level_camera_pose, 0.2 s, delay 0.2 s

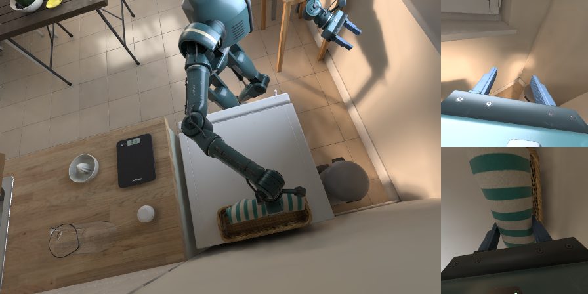R 43 800 51, 5 98 -18, 21 -19 -96, 59. L 417 797 699, 79 35 -50, -53 1 -85, 70. Base. Camera 931, -16 94 31, 99 16 0
R511700263505598482521481404059 L604699425579535450447501415070 B500500500

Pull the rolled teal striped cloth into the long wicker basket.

R508700254504598481520480404049
